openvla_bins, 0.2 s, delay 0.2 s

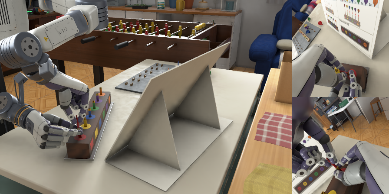R -182 90 741, 95 17 27, 19 39 -90, 0, tips 15 37 124, 16 55 126, 6 45 65, -11 43 57, -22 41 52. L -181 57 728, 1 92 39, -79 25 -56, 0, tips 15 -39 125, 16 -54 126, 6 -43 73, -10 -40 65, -21 -39 58. Base. Camera 448, 0 -92 -40

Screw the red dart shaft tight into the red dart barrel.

128 128 128 128 128 128 0 128 128 128 128 128 128 128 128 128 128 128 128 128 128 128 128 128 128 130 206 160 0 128 128 128 128 128 128 128 128 127 128 128 127 128 128 128 128 128 128
